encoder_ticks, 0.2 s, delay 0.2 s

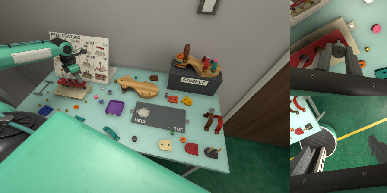R joints 148 61 -120 97 -62 108 -147, 495 -413 522, 0 0 -100, 0 -100 0, 110. L joints 56 90 -74 95 88 -72 -20, 444 640 105, 0 0 -100, -43 -90 0, 25. Torso joints 675. Base. Head 27 52. Camera 121 35 659, 55 28 -79, 46 -89 0
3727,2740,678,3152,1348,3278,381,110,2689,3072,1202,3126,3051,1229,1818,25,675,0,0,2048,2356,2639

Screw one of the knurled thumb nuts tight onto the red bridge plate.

3727,2741,678,3152,1348,3278,381,110,2675,3063,1194,3118,3046,1251,1819,0,675,0,0,2048,2355,2639
